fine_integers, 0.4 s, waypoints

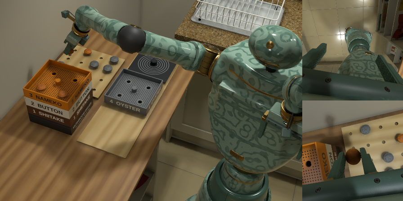R 252 -772 195, 13 -44 -89, -96 -29 0, 33. L 309 162 377, 0 0 -100, 0 -100 0, 110. Base. Camera 1183 330 1327, -57 -41 -71, -62 78 5
25233,-77153,19525,22548,-16653,5488,3280,30879,16195,37700,31407,45,-39,11000,0,0,0

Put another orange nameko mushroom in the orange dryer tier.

31385,-68853,23841,22613,-16671,5398,3083,30859,16196,37714,31390,44,-33,11000,-1,-5,6
